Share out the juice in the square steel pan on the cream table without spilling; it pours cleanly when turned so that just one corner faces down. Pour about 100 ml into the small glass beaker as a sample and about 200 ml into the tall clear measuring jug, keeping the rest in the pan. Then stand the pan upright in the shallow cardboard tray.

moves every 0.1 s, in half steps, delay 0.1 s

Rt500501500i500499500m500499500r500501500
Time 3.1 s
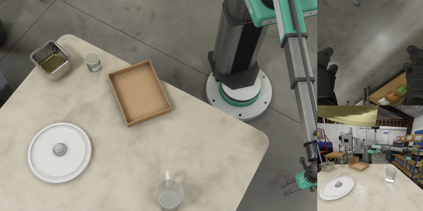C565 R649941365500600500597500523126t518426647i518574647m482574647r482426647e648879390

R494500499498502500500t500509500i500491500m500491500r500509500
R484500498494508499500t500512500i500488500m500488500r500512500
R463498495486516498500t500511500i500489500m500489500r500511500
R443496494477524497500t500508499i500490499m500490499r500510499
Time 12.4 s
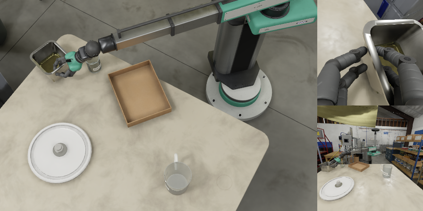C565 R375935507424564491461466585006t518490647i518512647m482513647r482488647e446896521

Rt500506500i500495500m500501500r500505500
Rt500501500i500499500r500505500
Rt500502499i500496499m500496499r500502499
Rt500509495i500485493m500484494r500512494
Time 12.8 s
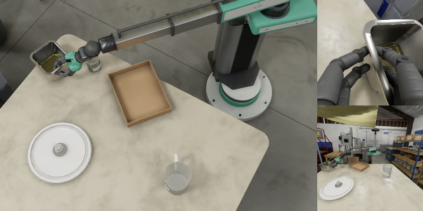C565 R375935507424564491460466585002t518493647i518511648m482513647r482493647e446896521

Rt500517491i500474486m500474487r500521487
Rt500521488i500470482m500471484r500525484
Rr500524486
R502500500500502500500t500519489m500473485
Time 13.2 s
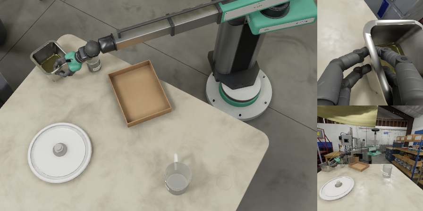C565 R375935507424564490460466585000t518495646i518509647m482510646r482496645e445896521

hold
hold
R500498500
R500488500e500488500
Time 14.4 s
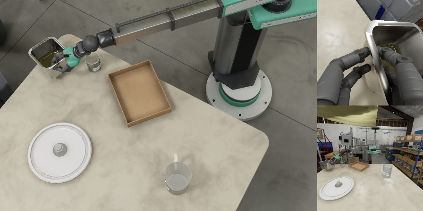C565 R375925507425565491461467586000t518496645i518510647m482509646r482494645e445885521

R500496500505500503500
hold
R503496504
R505496509
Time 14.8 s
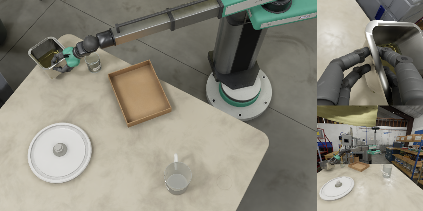C565 R375925507424565491461466585000t518496645i518510647m482509646r482494645e446885521

R509496521502498502500
R513496535503496504500
R519492550503496504500
R529490561503494506500t500516492i500469481
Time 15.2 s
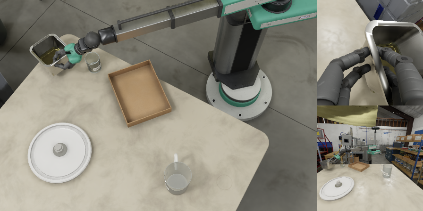C565 R378924514424564490459465584000t518496645i518509647m482509646r482494645e448885528

R540492569505494505500
R549492578511492507500
R554496573521492505500
R557500561529494502500
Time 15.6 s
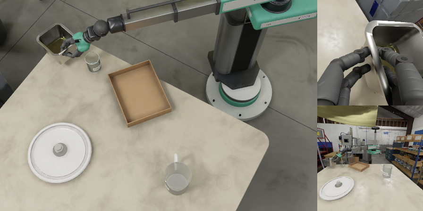C565 R388924530423563490455458579000t518496646i518510647m482509646r482494645e460885543

R555502549535494501500
R552500539536494501500
R552498529536494501500
R554496523537494503500
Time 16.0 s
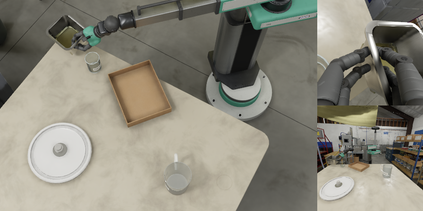C565 R400924539423564502452440564000t518496646i518510647m482509646r482494645e471885545

R557492518535496503500
R558490514533496502500
R560488508527496502500
R557488504521496503500
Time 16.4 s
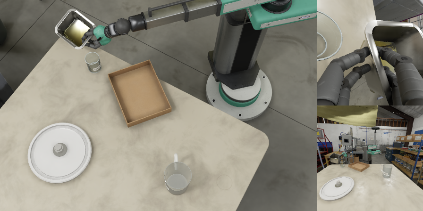C565 R412923543422562513450427547000t518496646i518509647m482509646r482494645e484885542

R551490501516496502500
R542492498510496501500
R532494498
R520494499502498502500
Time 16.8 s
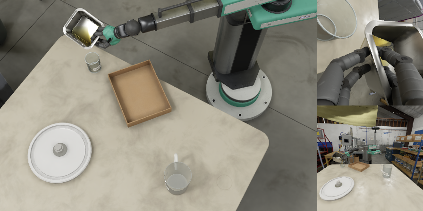C565 R422922543422561515449424540000t518496646i518509647m482509646r482494645e493885542

R510496499
R504496499503500504500
hold
R502496500t500515492i500469480
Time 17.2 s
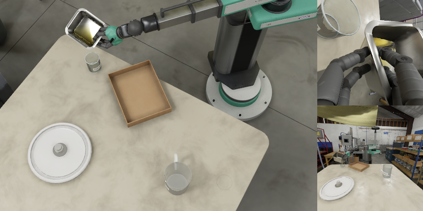C565 R423923543422560515449424540000t518496646i518509647m482509646r482494645e495885542

hold
hold
hold
R502494502
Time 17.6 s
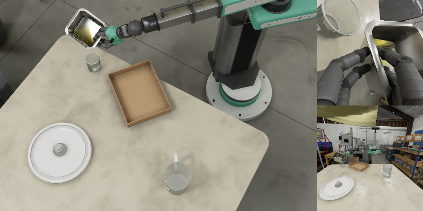C565 R423923543422560515449424540000t518496646i518509647m482509646r482494645e495885541

hold
hold
hold
hold
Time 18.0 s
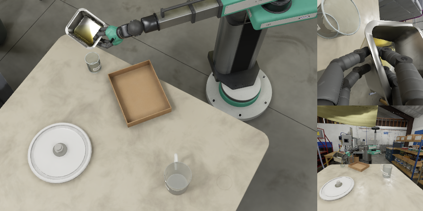C565 R423922543422560515449424540000t518496646i518509647m482509646r482494645e495885542

hold
hold
hold
hold
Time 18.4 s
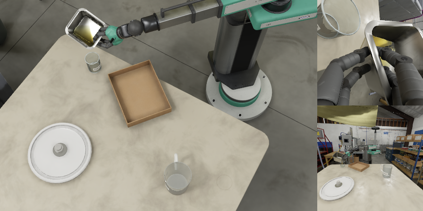C565 R423922543422560515449424540000t518496646i518509647m482509646r482494645e495885542

Ri500468479
hold
hold
hold
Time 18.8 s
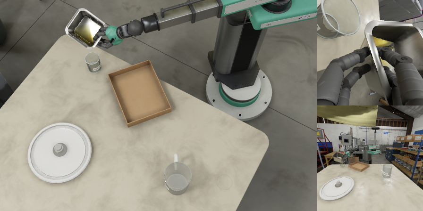C565 R423922543422560515449424540000t518496646i518509647m482509646r482494645e495885542

hold
hold
Rt500514493
hold
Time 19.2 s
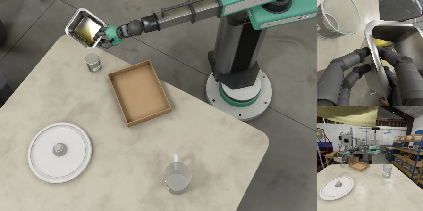C565 R423922543422560515449424540000t519496646i518509647m482509646r482494645e495885542

hold
hold
hold
hold
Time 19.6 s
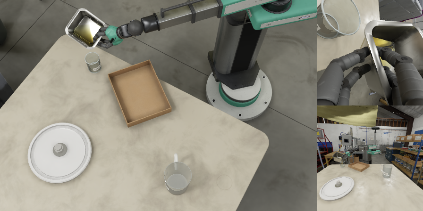C565 R423922543422560515449424540000t519496646i518509647m482509646r482494645e495885542

hold
hold
hold
hold
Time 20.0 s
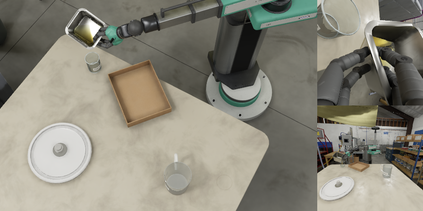C565 R423922543422560515449424540000t519496646i518509647m482509646r482494645e495885542

hold
hold
hold
hold
